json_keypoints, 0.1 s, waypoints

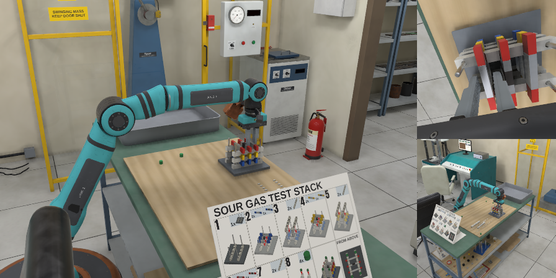R 638 602 116, 0 0 -100, -66 -75 0, 21. Base. Camera 1065 -829 758, -37 84 -39, 92 40 1
{"arm": {"points": [638.5, 602.5, 235.9, 652.0, 617.8, 115.9, 624.5, 586.8, 116.0]}, "base": [0.0, 0.0, 0.000]}

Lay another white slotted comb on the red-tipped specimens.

{"arm": {"points": [642.5, 593.6, 275.6, 656.1, 608.8, 155.5, 628.6, 577.8, 155.6]}, "base": [-0.1, 0.6, 0.000]}
